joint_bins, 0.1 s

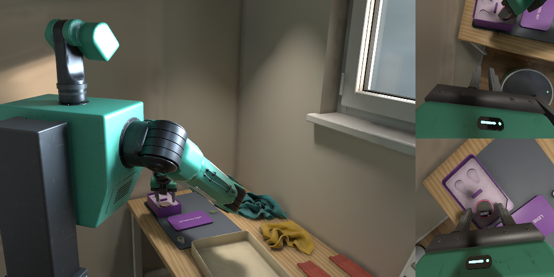R joints 48 18 -71 90 -147 77 50, 625 -7 78, 39 11 -91, 27 -96 0, 60. L joints 34 41 -53 132 -146 96 23, 476 159 187, 41 -8 -91, -63 -74 -22, 18. Torso joints 734. Base. Camera -774 -633 812, 92 28 -28, 30 -95 2

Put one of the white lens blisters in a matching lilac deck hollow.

126 139 127 142 132 128 123 139 128 128 128 128 128 128 128 42 128 128 128 128
